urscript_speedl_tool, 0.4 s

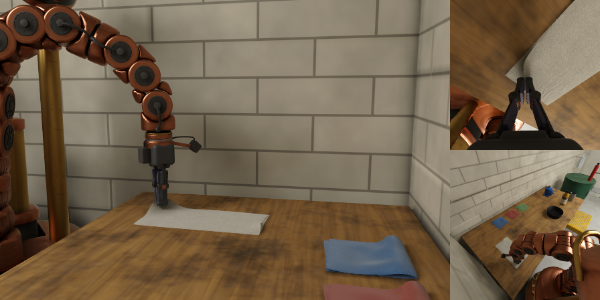R -154 265 986, 1 100 -1, 51 -1 -86, 2. Camera 297, 0 15 99, 100 0 0

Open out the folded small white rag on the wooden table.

speedl(in_tool([-0.018, 0.022, -0.024, 0.00, 0.00, 0.19]), a=5)
rq_move(255)
